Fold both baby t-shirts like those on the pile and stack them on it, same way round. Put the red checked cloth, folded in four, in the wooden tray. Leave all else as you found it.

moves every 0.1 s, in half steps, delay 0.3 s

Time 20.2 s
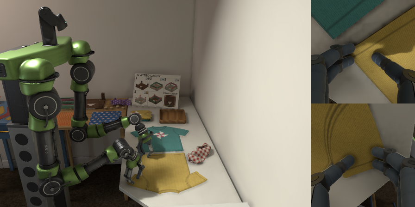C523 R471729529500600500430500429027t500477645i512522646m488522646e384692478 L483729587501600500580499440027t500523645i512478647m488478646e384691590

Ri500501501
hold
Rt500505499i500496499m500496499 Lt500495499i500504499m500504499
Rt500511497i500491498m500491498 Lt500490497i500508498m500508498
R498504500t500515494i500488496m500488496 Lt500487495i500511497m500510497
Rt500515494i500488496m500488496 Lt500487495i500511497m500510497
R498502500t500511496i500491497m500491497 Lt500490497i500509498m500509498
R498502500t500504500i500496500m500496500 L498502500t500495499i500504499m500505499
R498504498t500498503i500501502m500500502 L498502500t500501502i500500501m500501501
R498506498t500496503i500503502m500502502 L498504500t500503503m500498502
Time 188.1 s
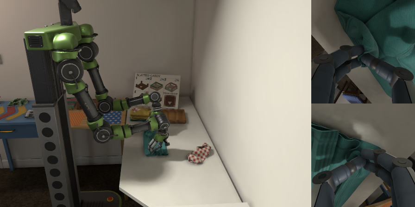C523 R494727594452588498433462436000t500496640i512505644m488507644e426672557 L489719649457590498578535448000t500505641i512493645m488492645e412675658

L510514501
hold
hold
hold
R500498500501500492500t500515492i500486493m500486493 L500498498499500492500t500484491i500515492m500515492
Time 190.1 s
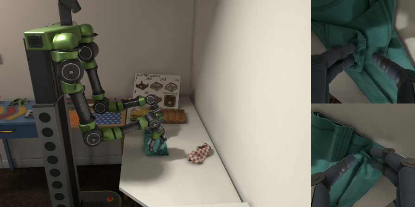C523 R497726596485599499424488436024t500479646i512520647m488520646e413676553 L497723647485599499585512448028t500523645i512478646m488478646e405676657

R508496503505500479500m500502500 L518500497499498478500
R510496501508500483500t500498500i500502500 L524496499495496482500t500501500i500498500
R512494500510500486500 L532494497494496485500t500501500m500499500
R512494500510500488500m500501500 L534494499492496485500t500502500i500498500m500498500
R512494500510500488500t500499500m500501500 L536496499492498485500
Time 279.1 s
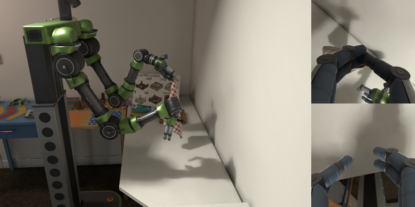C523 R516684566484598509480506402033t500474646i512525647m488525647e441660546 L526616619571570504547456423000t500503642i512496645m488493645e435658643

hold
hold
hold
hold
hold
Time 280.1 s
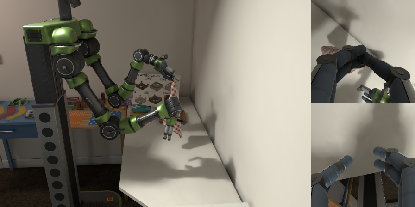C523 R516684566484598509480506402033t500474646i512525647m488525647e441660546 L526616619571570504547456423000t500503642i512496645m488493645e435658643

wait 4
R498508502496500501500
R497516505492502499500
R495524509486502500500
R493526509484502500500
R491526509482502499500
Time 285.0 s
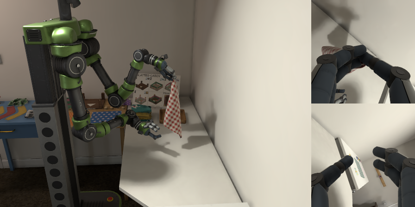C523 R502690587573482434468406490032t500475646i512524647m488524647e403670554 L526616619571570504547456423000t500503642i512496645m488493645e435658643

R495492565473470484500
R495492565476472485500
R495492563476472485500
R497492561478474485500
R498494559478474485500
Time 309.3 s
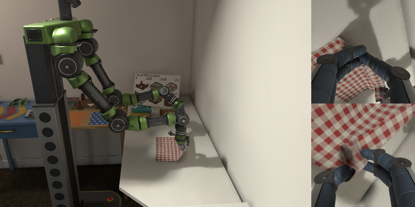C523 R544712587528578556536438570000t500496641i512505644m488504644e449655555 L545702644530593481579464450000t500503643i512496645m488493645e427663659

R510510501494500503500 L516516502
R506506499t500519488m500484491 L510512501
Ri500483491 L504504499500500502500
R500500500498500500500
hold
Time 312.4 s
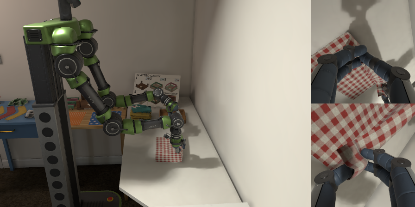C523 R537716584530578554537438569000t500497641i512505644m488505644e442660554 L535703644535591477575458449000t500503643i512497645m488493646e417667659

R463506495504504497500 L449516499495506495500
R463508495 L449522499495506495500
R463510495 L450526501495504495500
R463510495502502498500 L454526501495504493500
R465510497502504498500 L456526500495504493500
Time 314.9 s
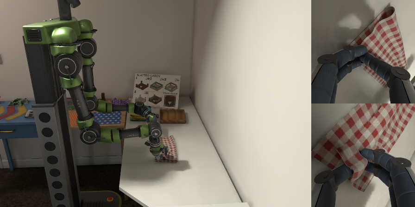C523 R511726582536574557539433563000t500496641i512505644m488504644e412670549 L503725644543582462561443445000t500503643i512497645m488493646e386671656

hold
R504494501 L506490499
R514488502 L516478500502498502500
R523482503498498502500 L529466502502496502500
R529478502 L537462503505494503500
R533476503 L543460502505494503500
R535478503498498502500 L547460501505494503500
R539478503 L551458501505494505500
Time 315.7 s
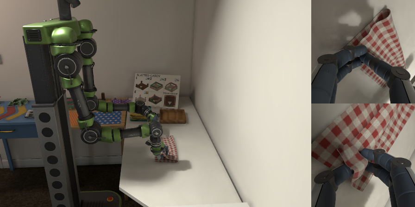C523 R513725582535574557539433563000t500496641i512505644m488504644e414669550 L505723644542583463562444446000t500503643i512497645m488493646e387671656

R543476502496496501500 L557454502505492507500
R549476501496496501500 L561454501507492509500
R551474503496496501500 L566454499507492509500
R551478503496496503500 L568458498507492509500
R551482503496496503500 L566464499507492509500
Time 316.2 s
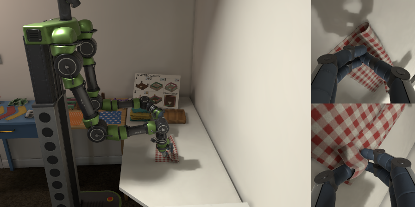C523 R520721583533576556539435565000t500497641i512505644m488504644e423667551 L515715644541585467566448447000t500503643i512497645m488493646e395671658

R549488501496496503500 L563474499507492509500
R545492502 L557484500507494507500
R540494500498498500500 L555492500507496507500
R538496501496498501500 L551496501505496507500
R536498499 L549498501505496507500
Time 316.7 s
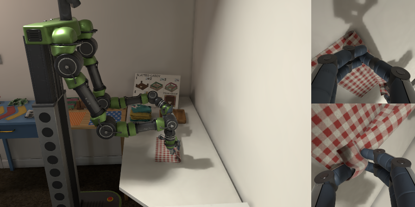C523 R531717584530578555538437568000t500497641i512505644m488504644e435663552 L528708644536589474573455448000t500503643i512497645m488493646e409669659

R535500501 L544500500505496507500
R533500501498498500500 L542500500505498507500
R530502500496498503500 L538502501505498507500
R522500499 L530500500505498505500
hold
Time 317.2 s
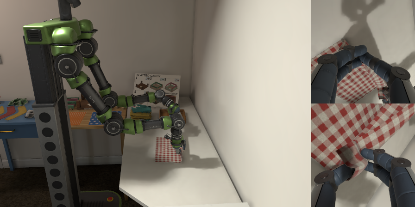C523 R539717584529579554538438569000t500497641i512505644m488504644e444659554 L539707645532592478577461449000t500503643i512497645m488493646e421666659

R504500499
hold
hold
hold
hold
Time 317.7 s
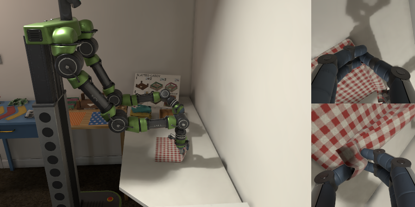C523 R543718584528580553538440571000t500497641i512505644m488504644e449655554 L545708645529594481579466448000t500503643i512497645m488493646e428663659

hold
R498498500
R498498500
L498498500
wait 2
R490504499502502498500 L490506499498500498500
R482508499 L480514501497502494500
R471512498504502497500 L468522501495502493500
R467512497504502497500 L464526501495504493500
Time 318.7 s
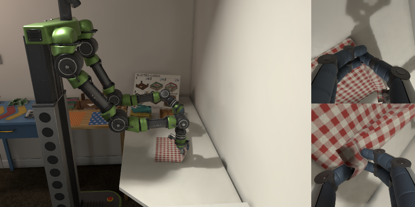C523 R544718584528580553538440571000t500497641i512505644m488504644e449655555 L545708645529594481579466449000t500503643i512497645m488493646e428663659

R465514497504502497500 L460526500495504493500
R465514497504502497500 L458528500493504491500
R463514497504502497500 L456528500493504491500
R461514497504504497500 L452530503493504491500
R457514498504504497500 L448530501493506491500
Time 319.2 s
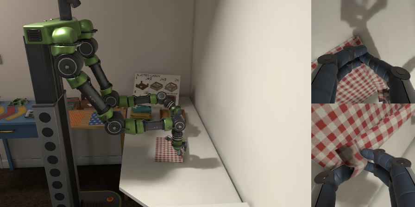C523 R539720584530578554538438569000t500497641i512505644m488504644e443659554 L539712645532592478576461448000t500503643i512497645m488493646e421666660

R455514498504504497500 L444532502492506489500
R455514498504504497500 L443530500492506489500
R458512500504504497500 L446526502493506491500
R462510499 L452522501495506493500
R464510499502502500500 L456518500497506494500
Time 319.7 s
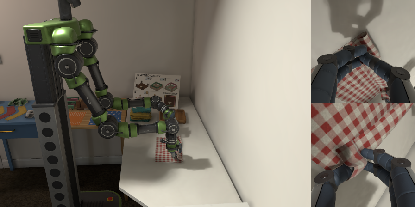C523 R531723584532577556538436566000t500497641i512505644m488504644e434663552 L530718645537589472572453448000t500503643i512497645m488493646e411669660

R465508499502502500500 L460516500497504496500
R467506499 L460514502497504496500
R467506499 L464512501497504496500
R471504498 L464512501497504496500
R471506498500502500500 L468510501497504496500
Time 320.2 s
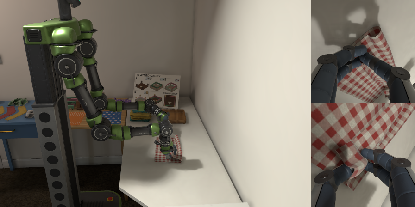C523 R524725583534575556539434564000t500497641i512505644m488504644e426666551 L521723645541585468567448447000t500503643i512497645m488493646e401670659

R473504498 L468508501
R476504499502502500500 L472506500498504498500
R478502499 L476502499498504498500
L482502501
R490500499
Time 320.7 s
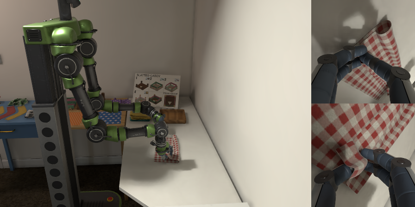C523 R518727583535575556539434564000t500497641i512505644m488504644e420668550 L514725645542584465564445446000t500503643i512497645m488493646e396671658

hold
L498498500
R498498498
hold
hold
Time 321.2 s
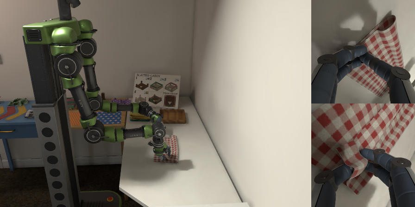C523 R515727583535574557540433563000t500497641i512505644m488504644e417669550 L511726645542583464563444446000t500503643i512497645m488493646e393671658

R492498499 L492500499
R486500498500500498500 L488500500
R479500497 L482500501500502500500
R479500497 L480500501
R477500497 L480500501
R477500497 L480502499
R477500497 L480502499502502502500
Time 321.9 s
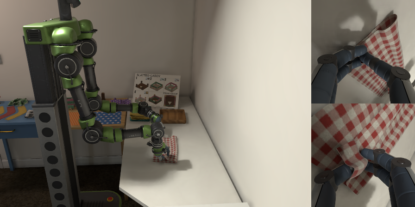C523 R514727583536574557539433563000t500496641i512505644m488504644e415669550 L509726645542583463563444445000t500503643i512497645m488493646e392671658

R477500497 L480502501
hold
hold
R496500499
R498500498
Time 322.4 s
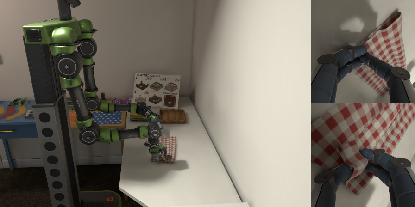C523 R509728582536574557539433563000t500496641i512505644m488504644e411670549 L505727645541584464562445444000t500503643i512497645m488493646e389671657

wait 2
R498494500500502500500t500517490i500485493m500486493 L500496498t500493497i500504498m500508497
R500492502500504500500t500506497i500494497m500495497 L501494496502500502500t500500499i500499500m500503499
R501488506t500494502i500504501m500505501 L501492494t500508502i500492501m500495500
R501488506500504500500t500488504i500509502m500509502 L503490493503500504500t500509503i500492502
R501486506500504500500t500485504i500512502m500512502 L503490493503500504500t500514502i500488501m500490500
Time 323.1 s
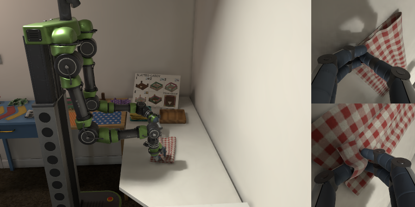C523 R509727582536574557539433563000t500496642i512505644m488504644e410670549 L505727645541584464563446444000t500503643i512497645m488493646e389671657

R501488506500504500500t500489503i500509502m500509502 L503490493503500504500t500507501i500494501m500495501
R503488506500506500500t500492501i500507501m500508501 L503490493503500504500t500508500i500492500m500492500
R501488504t500496500i500504500 L501490496503500504500t500503500m500496500
R488490498 L492492499t500504500i500495500m500496500
R472492490i500502500 L482494503t500503500m500497500
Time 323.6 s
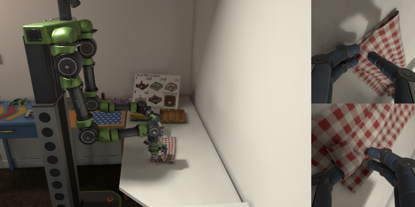C523 R509725584538574556541433562017t500482646i512516647m488516647e410670549 L506725644539586465564448443013t500516645i512486646m488485646e389671657

R461496481 L472496504t500502500i500498500
R454496478t500499500m500501500 L469496506i500498500
R454496478i500501500 L469498506t500501500
R454498478t500499500i500501500m500501500 L469498506m500499500
R457498480 L469498506
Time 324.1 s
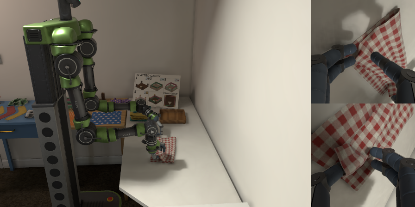C523 R506724582538574555542433561023t500479646i512519647m488520647e407670549 L503724644537586466565450443023t500521646i512481646m488480646e388671657

R459496480i500501500 L471494506502502500500
R465484479500504500500 L477484507505504503500
R475470479500508500500 L483472506507508507500
R483460482500510500500 L489462506509510509500
R485456482500510500500 L493458505512510510500
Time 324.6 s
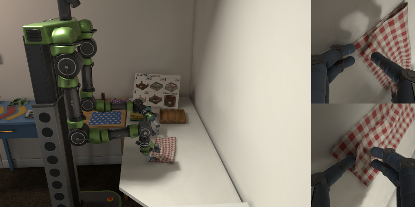C523 R497723578538574555542433561025t500478646i512521647m488521647e398671547 L497723645537587466564450442025t500522646i512479646m488479646e382670655

R487456482500510500500 L493458505512510510500
R485454482500510500500 L491458505512510510500
R487454482500512500500 L491458505510510511500
R488456484500510500500 L491460505510510511500
R490468487500508500500 L495470505507508509500
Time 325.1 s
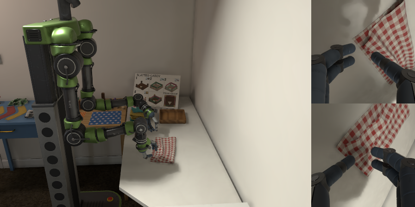C523 R494716574542574552546433558025t500478646i512521647m488521647e393671547 L495716646530591470563458435025t500522646i512479646m488479646e383671656

hold
L498492500502502502500
R498498500
hold
hold
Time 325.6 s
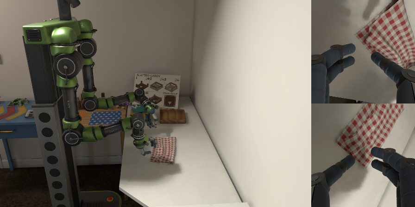C523 R492709571545574550550433555025t500478646i512521647m488521647e391671547 L494710647523594474562465429025t500522646i512479646m488479646e386671656

L498500500
hold
hold
L500500498
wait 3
R510500503502506500500
R525502507504512499500 L500498498502502500500
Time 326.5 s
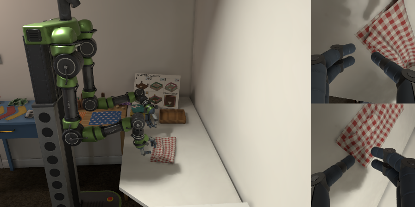C523 R492709571545574550550433555025t500478646i512521647m488521647e391671547 L494710647523594474562466429025t500522646i512479646m488479646e386671656

R538504511504520499500 L500498498504504501500
R544504512504522499500 L502498498
R548506513506526501500 L502498498506504501500
R551504515506528501500 L504498497506504501500
R553506515508530501500 L504496497506504501500
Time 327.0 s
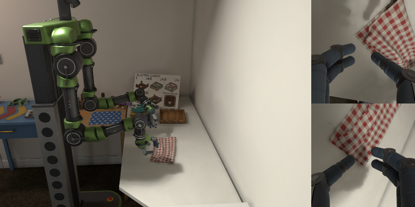C523 R496710572548573548553432551025t500478646i512521647m488521647e393671547 L494710647522594475561467428025t500522646i512479646m488479646e387671656

R553504517508532501500 L504496497506504501500
R555504518508532501500 L501496496506504501500
R557504518508534501500 L501496496506504501500
R559504520508536503500 L503496495506504501500
R558504522510538503500 L503496495508506501500
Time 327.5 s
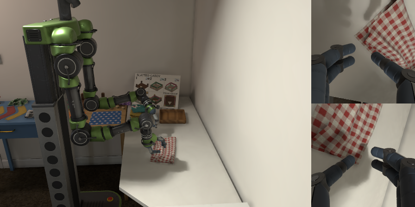C523 R507711575557572540563430535025t500478646i512521647m488521647e401671548 L495710647521595478559470425025t500522646i512479646m488479646e388671657

R558502524510540503500 L506496497508506501500
R556502524511540505500 L506496497508506501500
R556502526511542505500 L506496497508504501500
R554502527511542507500 L503496495508504501500
R550500527511544507500 L503496495508504501500
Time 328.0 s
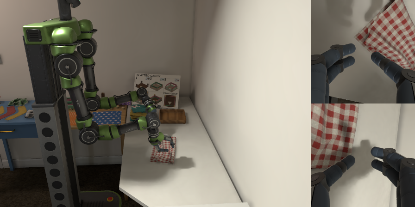C523 R520712579565571529570430513025t500478646i512521647m488521647e411670549 L496710646519597483557475422025t500522646i512479646m488479646e390671657

R549500529511544508500 L503494495508506501500
R545500532512544510500 L506494497508506501500
R543500532512544510500 L505492495508504503500
R539500535514546510500 L505492495508504503500
R535498535514546512500 L505492495510504503500
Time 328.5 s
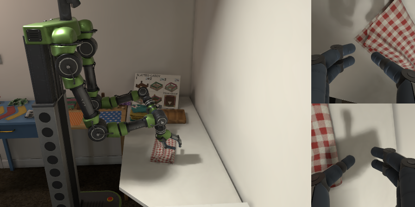C523 R531713585568572514574434486025t500478646i512521647m488521647e421668553 L497709645518598488554480418025t500522646i512479646m488479646e393671657

R532498540512546512500 L505494495510506501500
R526496541512546514500 L505494495510504501500
R522496543512546514500 L505492495508504501500
R516494544512546516500 L505492495508504501500
R513494547512546516500 L507490495508504501500
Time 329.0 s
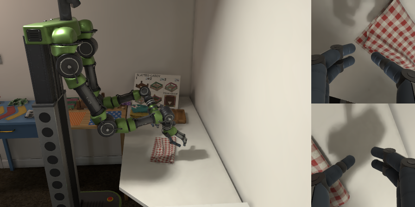C523 R539713592563577499570442458025t500478646i512521647m488521647e432664558 L499708645516599494552486416025t500522646i512479646m488479646e396671658

R509492549513546518500 L505492495510504501500
R505492550511544519500 L505492495510504501500
R501490552511544519500 L505492495508504501500
R495488553511544521500 L505490495508504501500
R493486553511544521500 L505490495508504501500
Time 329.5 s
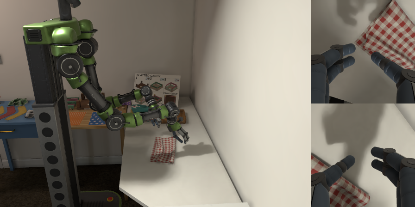C523 R542712601552585487558454432025t500478646i512521647m488521647e442658564 L500707644515599499549492413025t500522646i512479646m488479646e398671658

R490486556509542521500 L505490495508504501500
R486484557509540521500 L505490495508502499500
R484482557509540521500 L505490495508502499500
R482480555509538521500 L503490495508502501500
R480480555509538521500 L503490495508504501500
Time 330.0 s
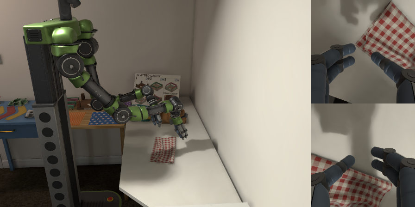C523 R541711612534592480540467415025t500478646i512521647m488521647e450651571 L502705643515599505547497412025t500522646i512479646m488479646e401670657

R478480556507536519500 L503490495508502501500
R477478554507534519500 L505492495508502499500
R475478552507532519500 L505492495506502499500
R475476552507530519500 L503492495506502499500
R475476550507530519500 L503490495506502501500
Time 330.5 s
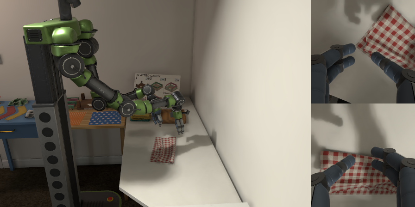C523 R537707623514597478519476405025t500478646i512521647m488521647e456644578 L503703643514598510546503411025t500522646i512479646m488479646e403670657

R476478546505528518500 L501490496
R478478544505526518500 L501492496506502501500
R478480542504524516500 L501492496
R479478537504520514500 L501494496504502499500
R483486525503514510500
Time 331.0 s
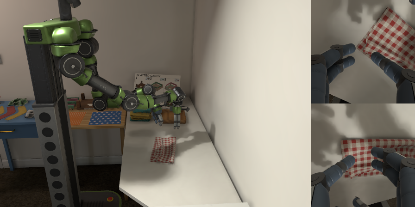C523 R532703634497598481502481402025t500478646i512521647m488521647e459638583 L504702642514598514545506411025t500522646i512479646m488479646e405670656

L500496498
R494496503
hold
R498498498500500500500
hold
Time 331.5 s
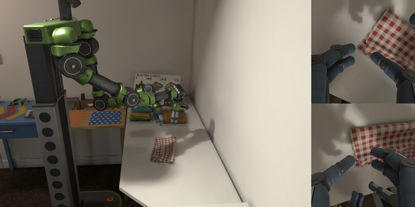C523 R529700640487598484492483402025t500478646i512521647m488521647e461634586 L505701642515598516544508410025t500522646i512479646m488479646e406670656

hold
hold
hold
hold
R495496497 L497498496
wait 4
R497502496 L498502498
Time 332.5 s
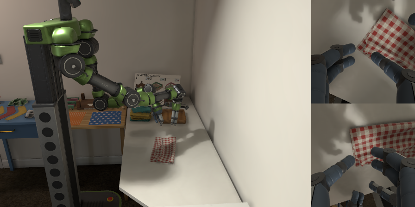C523 R529700640487598484492483402025t500478646i512521647m488521647e461634586 L505701642515598516544508410025t500522646i512479646m488479646e406670656

R497514496e504512501 L498514498e502516500
R498532498e504528501 L498532498e502534500
R498552498e504544501 L498552498e502550500
R498564498e505548503 L498566498e500556500
R498562498e504550501 L500562498e500556500
R498556498e504550501 L498558498e502554500
R498552498e504550501 L498552498e504554499
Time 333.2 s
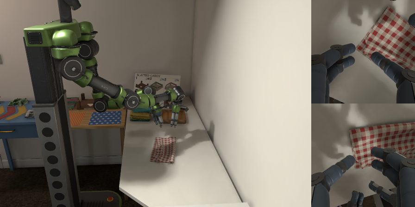C523 R529705640487598484492483402025t500478646i512521647m488521647e461638586 L505705642515598516544508410025t500522646i512479646m488479646e406674656

R498552498e504550501 L498552498e504554499
R498546498e502552502 L498544500e506554499
R498530498e502544500 L500530500e508544499
hold
hold
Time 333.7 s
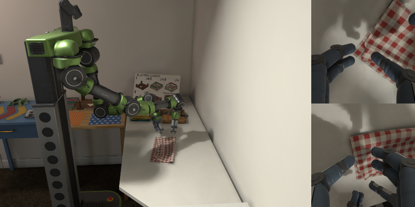C523 R529717640487598484492483402025t500478646i512521647m488521647e461649586 L505718642515598516544508410025t500522646i512479646m488479646e405685656

hold
hold
R495508497504500499500 L497506496496500501500
R495516495508502501500 L501514496492500503500
R495524493510502501500 L501520496488500504500
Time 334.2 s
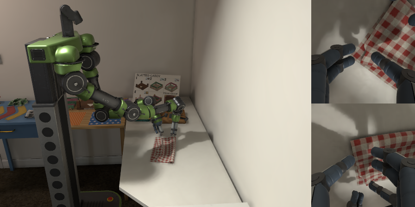C523 R529721640487598484492483402025t500478646i512521647m488521647e461655586 L505722642515598516544508410025t500522646i512479646m488479646e406690656

R495526493512502500500 L503522495486500504500
R495524495 L502520498
R495522497 L500518498
R498518498 L500516498
R498516498 L498514498
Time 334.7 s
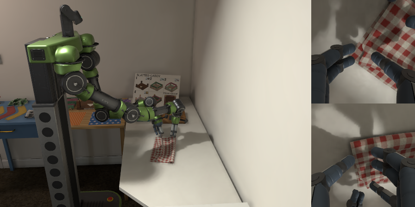C523 R528724639487598488491487401025t500478646i512521647m488521647e460657584 L505724641513599511544504410025t500522646i512479646m488479646e407690656

hold
L498504498
hold
hold
hold
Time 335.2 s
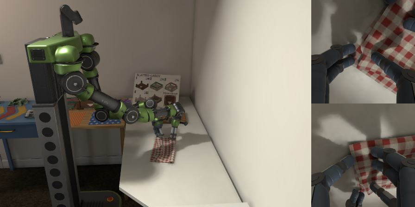C523 R528728639486599490491489401025t500478646i512521647m488521647e460658584 L505728641512599508544502410025t500522646i512479646m488479646e406690656

R498500498 L500500500
R498502498 L500502500
R496506499 L500504500
R495506497 L500506500
R495508497 L498508500
R495510497 L498508500
L500508498
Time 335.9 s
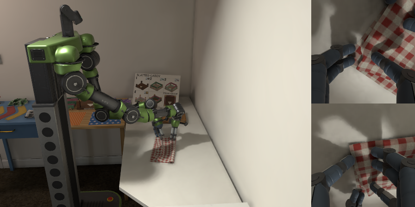C523 R528729639487599490491489401025t500478646i512521647m488521647e460658584 L506729641512599508544502410025t500522646i512479646m488479646e406690656

R495508495 L500508498
R495506495 Lm500500501
Rt500498501 Lm500500501
Rt500501500i500497499m500497499 Lt500498500i500501500
R495506495t500507498i500494498m500493498 L500506498t500491497i500507498m500506499
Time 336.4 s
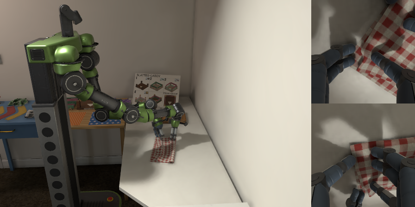C523 R528729639487599491491490401024t500479645i512521647m488521647e460657584 L506729641513599508544502410025t500521645i512479646m488479646e406690657

R495506493t500514495i500488496m500488496 L499504496t500483493i500513495m500512496
Rt500521491i500483494m500484494 Lt500475488i500520492m500520493
R497502492t500522490i500482493m500482493 L501504494t500478489i500518493m500519493
R497500492t500514493i500487495m500487495 Lt500488495i500511497m500512497
Rt500510496i500490497 L499502494t500496500i500503501m500506499
R497502492t500509497m500491497 L499504496t500501503i500498503m500502501
